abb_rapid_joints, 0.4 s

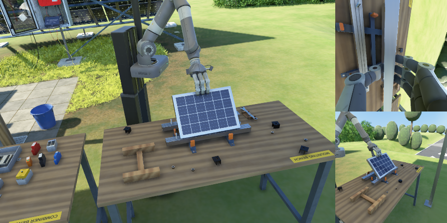R joints -38 33 -64 133 -4 -1 51, 513 -285 244, 33 -58 -74, 37 -64 67, 19, tips 0 -27 176, 30 15 176, 0 15 176, -30 15 176. Torso joints 864. Base. Camera 788 -1500 869, -33 79 -51, 94 33 -9
MoveAbsJ [-37.6,33.1,-63.9,133.1,-4.3,-1.1,51.4], vmax, fine, tool0;
g_MoveTo 19.1;
Set_thumb [0.0,-27.0,176.0];
Set_index [30.3,15.4,176.1];
Set_middle [0.0,15.4,176.1];
Set_ring [-30.3,15.4,175.9];
Set_torso [864.4];
Set_base [0.0,0.0,0.0];

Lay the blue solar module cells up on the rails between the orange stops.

MoveAbsJ [-47.9,53.3,-62.0,140.8,23.5,-20.9,56.9], vmax, fine, tool0;
g_MoveTo 4.4;
Set_thumb [0.0,-2.7,165.8];
Set_index [30.3,7.0,172.7];
Set_middle [0.0,7.1,172.7];
Set_ring [-30.3,7.3,173.4];
Set_torso [865.5];
